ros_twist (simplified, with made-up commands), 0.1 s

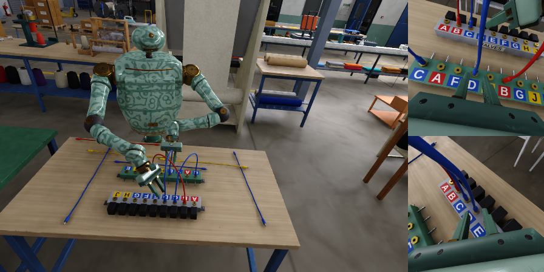R 625 5 86, 47 46 -76, 73 -68 4, 28. L 438 71 80, 68 -16 -72, -24 -97 -1, 28. Base. Camera 1311 -31 870, -79 25 -56, 24 97 9

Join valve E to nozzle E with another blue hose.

right_twist: {linear: {x: 0.011, y: -0.090, z: 0.089}, angular: {x: -0.67, y: -0.27, z: 0.64}}
right_gripper: {position: 0.029}
left_twist: {linear: {x: -0.110, y: -0.087, z: 0.075}, angular: {x: 0.12, y: 0.84, z: 0.14}}
left_gripper: {position: 0.028}
cmd_vel: {linear: {x: 0.000, y: 0.000}, angular: {z: 0.00}}
